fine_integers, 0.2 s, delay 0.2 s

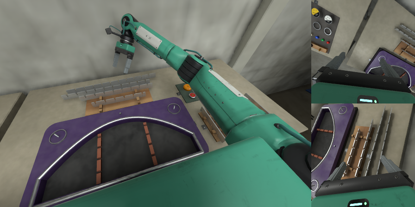R 702 3 996, -36 47 -81, 89 43 -16, 110. L 500 540 1193, 0 0 -100, 30 -95 0, 110. Base. Head -17 50. Camera 129 -20 1346, 61 -19 -77, -29 -96 0
70172,335,99615,-14021,-21049,-2599,11000,50046,53953,119345,-31033,-4800,29,11000,0,0,0,-2959,8740

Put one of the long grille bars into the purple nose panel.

72170,5635,99545,-17635,-22056,-867,11000,50044,53925,119363,-31031,-4797,28,11000,-5,12,1,-2962,8741
